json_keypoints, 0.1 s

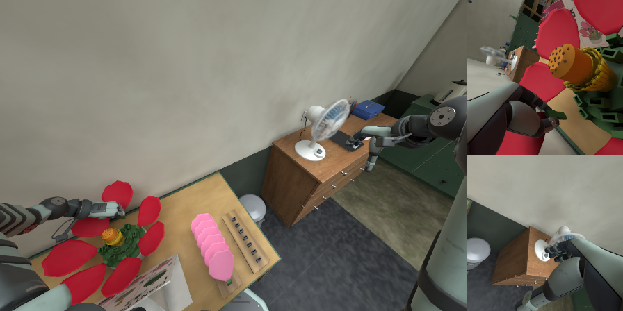R 454 -331 521, 0 0 -100, 100 0 0, 81, tips 13 -10 103, 18 89 104, 3 90 105, -11 90 102. L 400 491 188, 23 5 -97, -27 96 -1, 3, tips 13 -29 104, 13 -53 105, 6 -38 53, -8 -36 47. Base. Camera 135 5 826, 71 2 -71, 3 -100 0
{"right": {"points": [454.5, -331.1, 640.7, 403.9, -331.1, 520.8, 504.5, -331.2, 520.6], "thumb": [12.5, -10.3, 103.3], "index": [17.8, 89.0, 104.3], "middle": [3.3, 89.6, 105.3], "ring": [-10.6, 89.9, 102.2]}, "left": {"points": [372.5, 485.1, 304.9, 397.3, 502.5, 188.2, 403.7, 480.1, 188.6], "thumb": [12.7, -29.4, 104.4], "index": [12.7, -52.7, 105.3], "middle": [5.9, -38.0, 52.9], "ring": [-8.1, -35.8, 47.0]}, "base": [0.0, 0.0, 0.000]}

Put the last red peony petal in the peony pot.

{"right": {"points": [454.2, -330.5, 640.9, 403.6, -330.6, 521.0, 504.2, -330.6, 520.8]}, "left": {"points": [369.3, 484.8, 286.9, 395.7, 500.1, 170.5, 401.0, 480.8, 170.8], "thumb": [13.8, -43.2, 99.4], "index": [14.7, -38.6, 100.6], "ring": [-8.1, -35.8, 46.9]}, "base": [0.0, -0.1, 0.000]}
